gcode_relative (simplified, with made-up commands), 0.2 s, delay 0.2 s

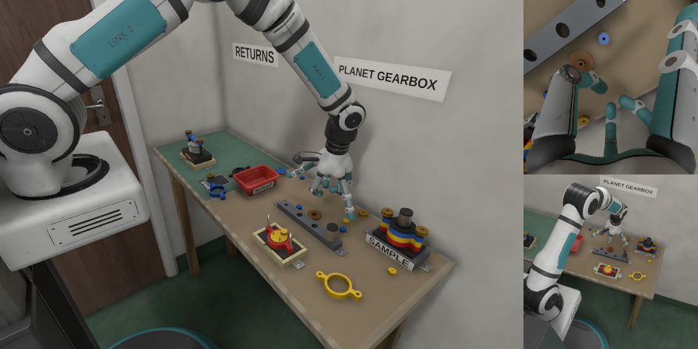R 641 -86 49, 1 17 -99, 99 11 3, 26, tips 0 -21 133, 109 -35 133, 12 17 132, -12 17 132, -112 -36 129. Base. Camera 106 -549 511, 49 72 -50, 82 -57 -2

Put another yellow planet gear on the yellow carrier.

G91 G1 X-2.3 Y-31.8 Z-2.5 A-3.6 B0.8 C-7.1 S26.0
